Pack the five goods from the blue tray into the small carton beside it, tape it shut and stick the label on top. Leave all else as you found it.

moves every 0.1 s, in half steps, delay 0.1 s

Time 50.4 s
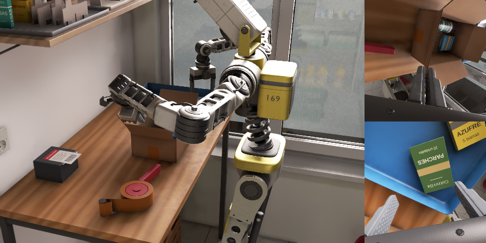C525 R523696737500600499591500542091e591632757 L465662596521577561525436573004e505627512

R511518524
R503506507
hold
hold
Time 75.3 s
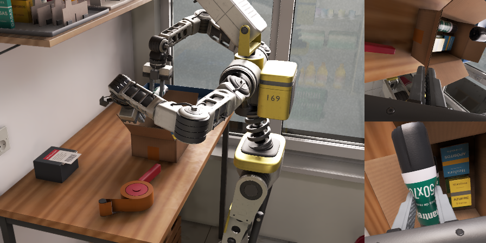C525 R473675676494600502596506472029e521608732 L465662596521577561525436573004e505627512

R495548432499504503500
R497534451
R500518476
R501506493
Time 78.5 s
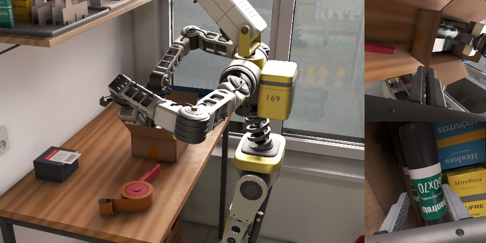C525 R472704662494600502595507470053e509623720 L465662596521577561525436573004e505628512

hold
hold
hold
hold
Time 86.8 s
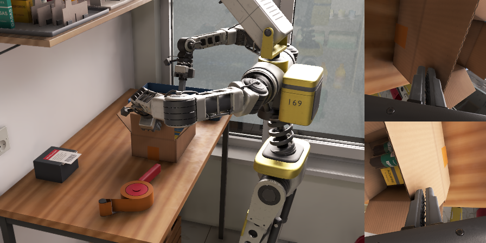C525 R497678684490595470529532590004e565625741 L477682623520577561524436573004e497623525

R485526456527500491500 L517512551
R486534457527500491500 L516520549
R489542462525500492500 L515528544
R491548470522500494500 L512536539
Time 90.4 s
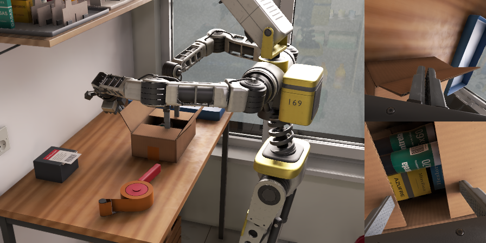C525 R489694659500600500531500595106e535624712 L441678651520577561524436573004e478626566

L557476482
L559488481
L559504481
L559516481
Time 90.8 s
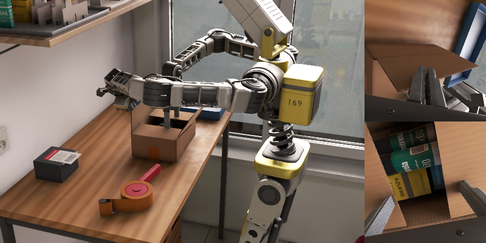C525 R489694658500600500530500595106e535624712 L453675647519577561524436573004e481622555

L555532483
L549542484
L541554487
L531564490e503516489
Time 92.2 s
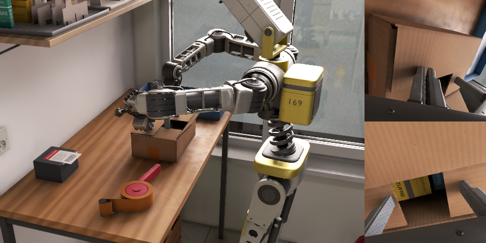C525 R489694658499600500530500595106e535624712 L469692642520576561523435573003e484627546

hold
hold
R503476498499498498467
R509452492500496500460
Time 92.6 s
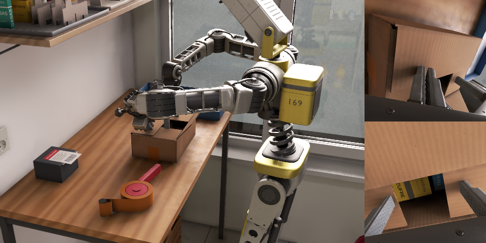C525 R489694658500600500530500595106e535624712 L469692642520576561523435573003e484627546

R523440484499484503460
R539442476500470504461
R546446472501462506500
R548452471501460506486
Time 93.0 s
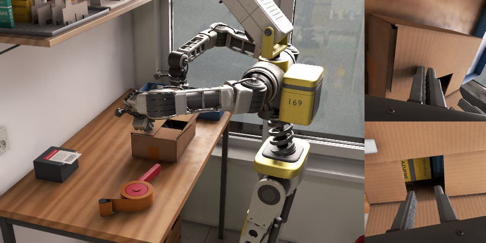C525 R495681654497600500515501599029e537618713 L469692642520576561523435573003e484627546

R548458471501460506500
R548462471499462505493
R550468467499462505500
R554478465499462505500e505480497
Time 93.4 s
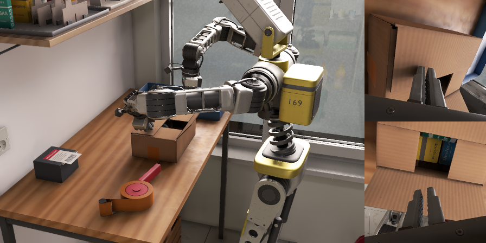C525 R505672648492600498486501599009e540613714 L469692642520576561523435573003e484627546

R560494461499460505500
R560510461499462505500
R545532470499472505500
R525548483498482504503
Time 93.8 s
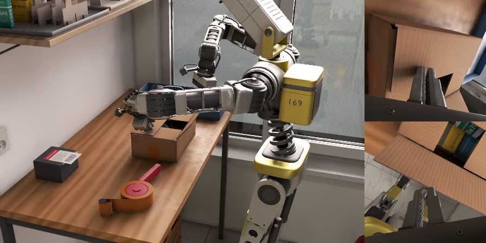C525 R518672640488599495459500591009e540610713 L469692642520576561523435573003e484627546

R500558496498490501503
R482552504500496500497
R465518512
R453482515498500501500
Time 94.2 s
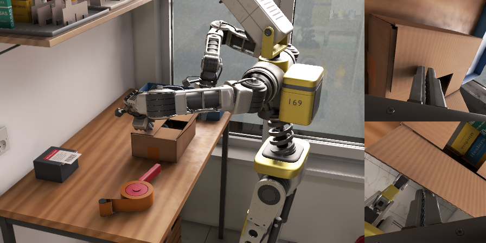C525 R517683639487599494453500588003e538616713 L469692642520576561523435573003e484627546

R445466517496502505500
R441466519495502510500
R440476520491500520500
R437490520486500527500
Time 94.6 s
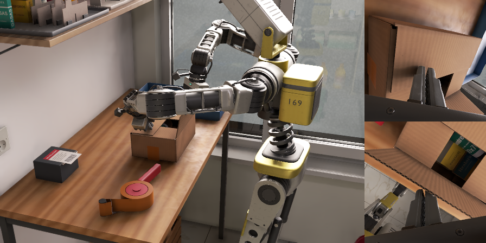C525 R506677643482598491454500589003e539615715 L468692643520576562524435573003e484627546

R437506520483500534500e524520539
R440518518482500536500e525524537
R447528516482500536500e525536537
R451534516482502536500e524550535
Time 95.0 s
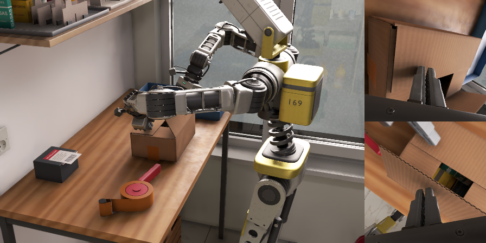C525 R494679647460589479453500588002e544619723 L468692643519576562524435573003e484627546

R459538513482502536500e524562535
R469540510481500535514
R477546509484500531500
R481550511488502526531
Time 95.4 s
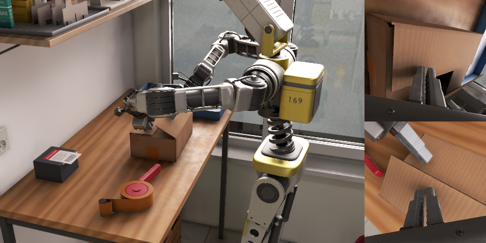C525 R486686648439572467453500588015e550631730 L468692643519576562524435572003e484625546

R481540523493502516500
R479528531497502507524
R482522528
R484520524
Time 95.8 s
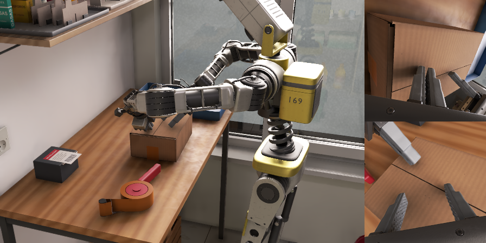C525 R482692653431563464453499589060e555642734 L468692643520576562524435573003e484626546

R490518518
R498518508
hold
hold
L496484493498504504500
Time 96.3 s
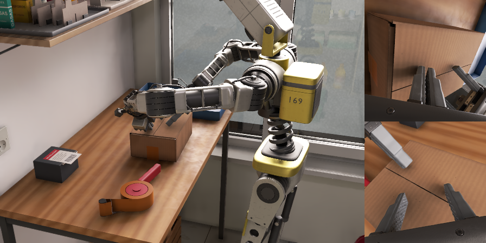C525 R480692656431562464453500588060e557642735 L468692643520576561524436573003e483626546

L493462485496510509500
L493444474495518515500
L494444459494530520500
L495462442491542527500
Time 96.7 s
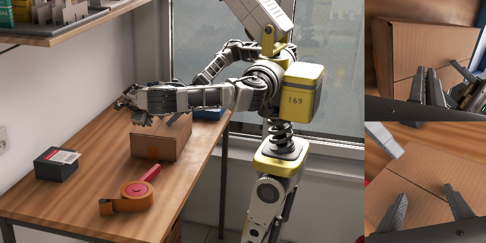C525 R480692656431562464453500589060e557642735 L468686639519579558533439572004e485623544

L498486428486554532504e517486471
L500502416484562535500e519490470
L499510407483568538508e524496462
L500516404483570538500e528500457
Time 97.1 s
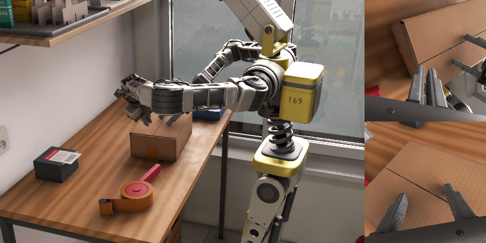C525 R480692656431562464453500589060e557642735 L467681625519588544570457557006e489620537

R503518501 L497520403482570536510
L497528403480572533500
L496536404479574531513
L497546410480570524500
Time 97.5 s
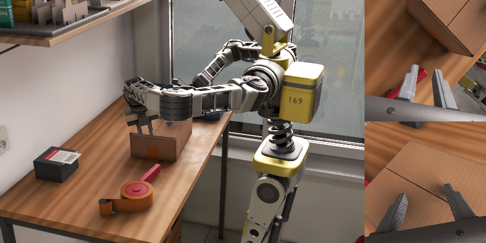C525 R480692656431562464453500589060e557642735 L467685604511596524598485516024e495621528

L497552418479564520513
L498548431481554514500
L497540445485544509505
L498528462490532506500
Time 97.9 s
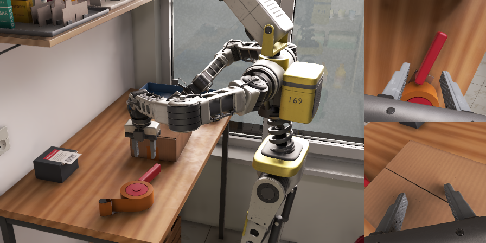C525 R480692656431562464453500589060e557642735 L467695586503600506595499470050e500625522

L496520474493520504500
L497510488497510502500
L498504497498502501500
hold
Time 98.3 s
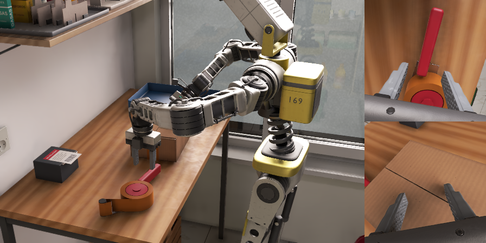C525 R480692656431562464454500589060e557642735 L467699580500600500589500454055e502627520

hold
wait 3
L497500502
hold
hold
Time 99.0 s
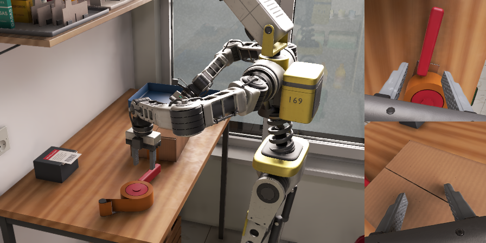C525 R480692656431562464454500589060e557642735 L466699580500600500589500455055e502627520

hold
L500526500500500500497e496496505
L500550500500500500495
L499564498
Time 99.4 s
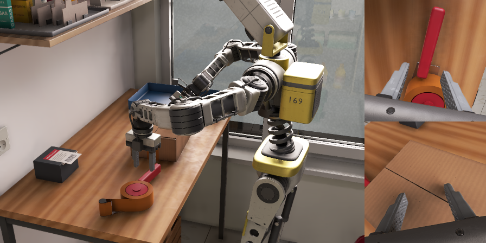C525 R480692656431562464453500589060e557642735 L467703580500600500589500455050e502626520

L499568498e486522511
L500562500
L498550501
L498528501
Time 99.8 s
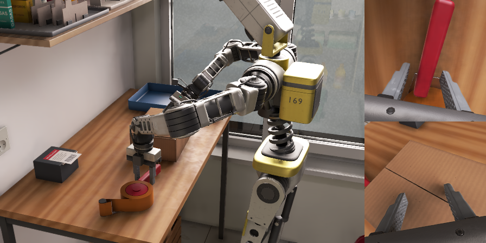C525 R480692656431562464454500589060e557642735 L467716580500600500589500455050e499630523

hold
hold
L500500500500500500462
hold
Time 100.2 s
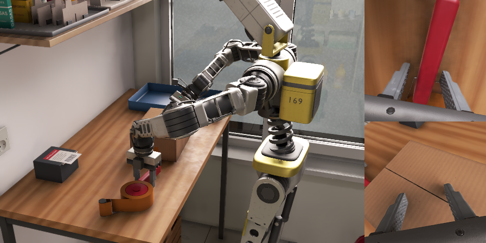C525 R480692656431562464454500589060e557642735 L467718580500600500589500455050e498630524

L498500501
hold
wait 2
L496494500500494500500
L491490501500484500500
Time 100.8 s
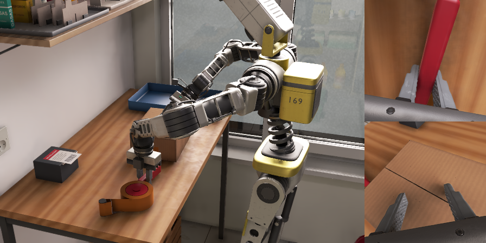C525 R480692656431562464454500589060e557642735 L466718580500600500589500455022e498630524

L483490499500470500500
L477494497497458499500
L470492497497442499500
L466492497496430500500
